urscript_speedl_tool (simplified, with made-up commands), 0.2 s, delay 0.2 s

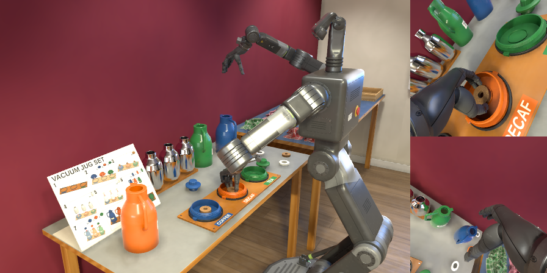R 143 289 1888, 0 100 0, -81 0 59, 96, tips 15 -12 123, 21 106 124, 4 106 125, -13 107 122, -28 104 102. L 112 778 1486, 0 100 0, 40 0 -92, 46, tips 16 -15 124, 24 -76 125, 6 -76 125, -10 -42 58, -22 -41 52. Base. Camera 811, -1 33 94, 100 2 0

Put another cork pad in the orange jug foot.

right: speedl(in_tool([0.000, 0.000, 0.000, 0.00, 0.00, 0.00]), a=5)
right: rq_move(0)
right: set_thumb([0.000, 0.000, 0.000])
right: set_index([0.000, 0.000, 0.000])
right: set_middle([0.000, 0.000, 0.000])
right: set_ring([0.000, 0.000, 0.000])
right: set_little([0.000, 0.000, 0.000])
left: speedl(in_tool([0.000, 0.000, 0.000, 0.00, 0.00, 0.00]), a=5)
left: rq_move(107)
left: set_thumb([0.000, 0.007, 0.000])
left: set_index([0.000, -0.013, 0.000])
left: set_middle([0.000, -0.008, 0.000])
left: set_ring([0.000, 0.000, 0.000])
left: set_little([0.000, 0.000, 0.000])
set_base([0.000, 0.000, 0.00])
